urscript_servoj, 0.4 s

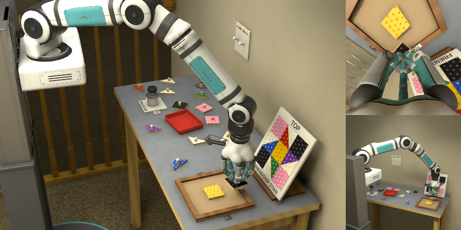R joints 37 69 66 0 45 -38, 589 -389 81, 0 1 -100, 100 2 0, 7, tips 0 -11 146, 11 -3 147, 7 9 147, -7 9 147, -11 -4 147. Torso joints 890. Base. Camera 112 -1512 1060, 20 83 -53, 97 -24 0
servoj([0.6375, 1.2121, 1.1513, 0.0085, 0.7813, -0.6588])
rq_move(244)
set_thumb([0.000, -0.011, 0.146])
set_index([0.011, -0.003, 0.147])
set_middle([0.007, 0.009, 0.147])
set_ring([-0.007, 0.009, 0.147])
set_little([-0.011, -0.004, 0.147])
set_torso([0.890])
set_base([0.000, 0.000, 0.0000])

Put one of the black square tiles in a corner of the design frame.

servoj([0.6737, 1.3074, 1.0466, 0.0101, 0.7868, -0.5000])
rq_move(255)
set_thumb([0.000, 0.000, 0.140])
set_index([-0.005, 0.001, 0.137])
set_middle([-0.003, -0.005, 0.137])
set_ring([0.003, -0.004, 0.137])
set_little([0.006, 0.002, 0.137])
set_base([0.000, 0.000, -0.0001])
